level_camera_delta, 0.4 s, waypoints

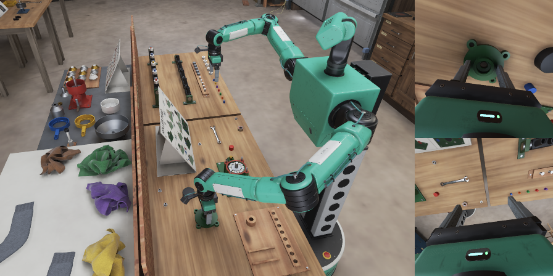R 41 789 1567, 0 100 0, -22 0 98, 110. L 1 1057 815, 1 100 0, -29 0 96, 62. Base. Camera 1083, 0 62 78, 100 -1 0

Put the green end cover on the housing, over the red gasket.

R501500500500500500500 L500501500500500500460
